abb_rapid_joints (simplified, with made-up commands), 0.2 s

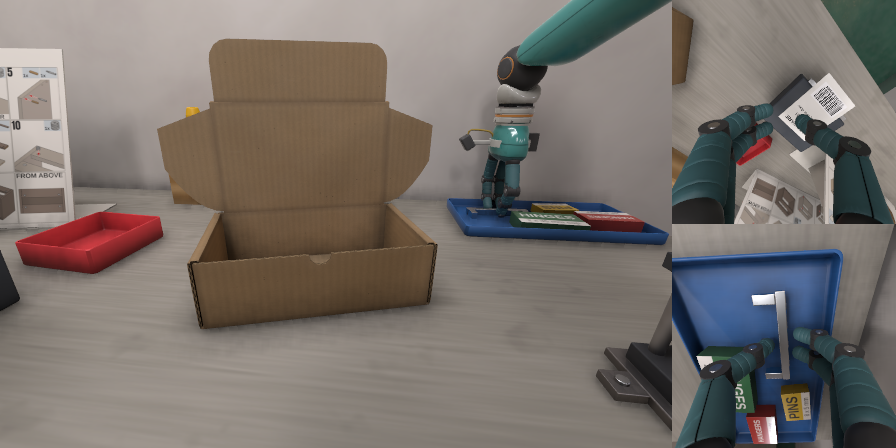R joints 83 95 -103 60 122 -64 23, 399 -682 23, -1 -1 -100, 66 -75 0, 20, tips 0 -19 146, 12 18 148, -12 17 147. L joints 110 33 -78 56 102 -89 -51, 602 48 162, -1 -8 -100, 12 99 -8, 24, tips 0 21 145, 12 -20 146, -12 -20 146. Torso joints 449. Base. Head -42 21. Camera 174 -63 210, 69 -63 -36, -67 -74 0
T_ROB_R: MoveAbsJ [82.5,95.1,-102.8,60.0,122.1,-63.7,23.1], v10, fine, tool0;
T_ROB_R: g_MoveTo 19.8;
T_ROB_R: Set_thumb [0.0,-19.2,145.5];
T_ROB_R: Set_index [11.5,18.4,148.0];
T_ROB_R: Set_middle [-11.5,16.9,146.6];
T_ROB_L: MoveAbsJ [110.2,33.4,-78.0,55.9,101.6,-88.8,-50.9], v10, fine, tool0;
T_ROB_L: g_MoveTo 24.0;
T_ROB_L: Set_thumb [0.0,21.3,145.3];
T_ROB_L: Set_index [11.5,-19.8,146.4];
T_ROB_L: Set_middle [-11.5,-19.7,146.4];
Set_torso [449.1];
Set_base [0.0,0.0,0.0];
Set_head [-42.2,21.1];

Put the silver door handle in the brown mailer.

T_ROB_R: MoveAbsJ [81.1,93.8,-102.7,58.7,123.0,-62.8,22.5], v40, fine, tool0;
T_ROB_R: g_MoveTo 20.0;
T_ROB_R: Set_thumb [0.0,-19.2,145.6];
T_ROB_R: Set_index [11.5,18.4,147.0];
T_ROB_R: Set_middle [-11.5,18.1,146.6];
T_ROB_L: MoveAbsJ [110.2,33.1,-78.0,55.4,101.6,-88.9,-51.1], v10, fine, tool0;
T_ROB_L: g_MoveTo 24.3;
T_ROB_L: Set_thumb [0.0,21.4,145.1];
T_ROB_L: Set_index [11.5,-20.4,146.4];
T_ROB_L: Set_middle [-11.5,-20.1,146.5];
Set_base [0.1,-0.1,0.0];
